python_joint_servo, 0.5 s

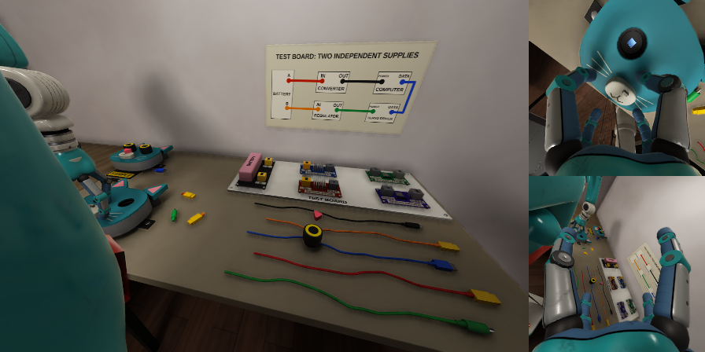R joints 37 57 -3 139 117 -53 83, 288 -113 453, 1 98 -18, 99 -3 -11, 126, tips 0 -73 123, 72 0 123, 0 72 123, -72 0 123. L joints 23 123 -95 135 -107 24 57, 68 510 63, -10 -7 -99, 83 55 -12, 72, tips 0 42 124, 44 0 123, 0 -44 123, -44 0 123. Torso joints 542. Base. Head 46 31. Camera 138 63 309, 60 61 -52, 72 -70 0
right.servo_j([0.638, 0.989, -0.059, 2.423, 2.047, -0.920, 1.441])
right.gripper.move(0.126)
right.move_thumb(0.000, -0.073, 0.123)
right.move_index(0.072, 0.000, 0.123)
right.move_middle(0.000, 0.072, 0.123)
right.move_ring(-0.072, 0.000, 0.123)
left.servo_j([0.400, 2.141, -1.662, 2.353, -1.861, 0.410, 0.995])
left.gripper.move(0.072)
left.move_thumb(0.000, 0.042, 0.124)
left.move_index(0.044, 0.000, 0.123)
left.move_middle(0.000, -0.044, 0.123)
left.move_ring(-0.044, 0.000, 0.123)
torso.move(0.542)
base.move(0.000, 0.000, 0.000)
head.move(0.799, 0.546)

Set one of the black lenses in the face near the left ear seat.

right.servo_j([0.641, 0.989, -0.061, 2.423, 2.046, -0.920, 1.443])
left.servo_j([0.404, 2.177, -1.635, 2.363, -1.715, 0.447, 0.867])
left.gripper.move(0.075)
left.move_thumb(0.000, 0.045, 0.123)
head.move(0.801, 0.546)
